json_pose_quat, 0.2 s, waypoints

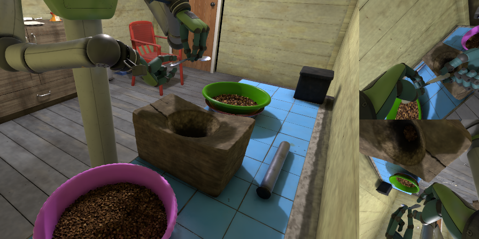R 522 82 262, -5 98 19, -16 18 -97, 12, tips 15 27 124, 15 65 125, 6 44 74, -10 40 66, -21 39 60. L 519 159 278, 8 0 -100, -99 -13 -8, 3, tips 15 -36 124, 24 -54 126, 7 -55 125, -10 -42 56, -22 -42 51. Camera 1055 -327 448, -67 56 -48, 62 78 4
{"right": {"position": [0.522, 0.082, 0.262], "rotation": [0.769, -0.634, 0.031, 0.080], "gripper": 0.012, "thumb": [0.015, 0.027, 0.124], "index": [0.015, 0.065, 0.125], "middle": [0.006, 0.044, 0.074], "ring": [-0.010, 0.040, 0.066], "little": [-0.021, 0.039, 0.060]}, "left": {"position": [0.519, 0.159, 0.278], "rotation": [0.028, -0.752, 0.658, -0.030], "gripper": 0.003, "thumb": [0.015, -0.036, 0.124], "index": [0.024, -0.054, 0.126], "middle": [0.007, -0.055, 0.125], "ring": [-0.010, -0.042, 0.056], "little": [-0.022, -0.042, 0.051]}}

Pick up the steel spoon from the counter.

{"right": {"gripper": 0.006, "thumb": [0.015, 0.032, 0.124], "index": [0.015, 0.060, 0.125], "middle": [0.006, 0.043, 0.074]}, "left": {"position": [0.519, 0.160, 0.278], "rotation": [0.028, -0.749, 0.662, -0.029], "gripper": 0.000, "thumb": [0.018, -0.048, 0.120], "index": [0.023, -0.048, 0.123], "middle": [0.006, -0.050, 0.123], "ring": [-0.010, -0.043, 0.056], "little": [-0.021, -0.041, 0.051]}}
